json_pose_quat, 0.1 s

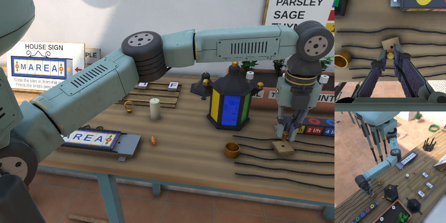R 522 -580 72, 2 -3 -100, -6 -100 3, 14. Base. Camera -25 -342 482, 82 12 -55, 13 -99 -3
{"arm": {"position": [0.522, -0.580, 0.072], "rotation": [0.015, 0.999, -0.030, 0.010], "gripper": 0.014}, "base": [0.000, 0.000, 0.000]}

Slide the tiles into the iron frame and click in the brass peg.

{"arm": {"position": [0.517, -0.549, 0.086], "rotation": [0.071, 0.996, -0.030, 0.043], "gripper": 0.007}}
